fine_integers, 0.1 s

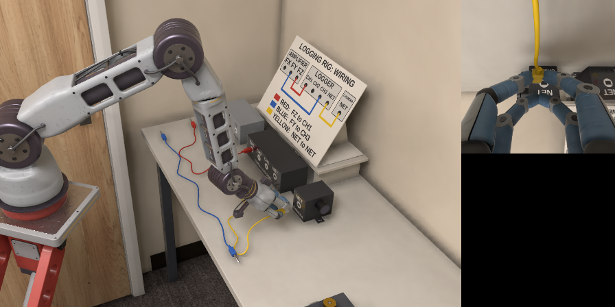R 508 -566 79, 51 -49 -70, 70 72 0, 10, tips 18 -13 146, 18 13 145, -18 5 145, -18 -5 146. Base. Camera -672 -778 1098, 78 24 -57, 30 -96 0
50795,-56628,7865,8951,22040,-3709,1015,1797,-1286,14559,1842,1329,14527,-1842,529,14542,-1842,-454,14553,0,0,0

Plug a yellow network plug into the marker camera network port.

53278,-57066,6770,8558,22106,-3533,0,1819,612,13599,1842,-1170,13248,-1842,-2074,12939,-1842,2140,12909,-1,0,1
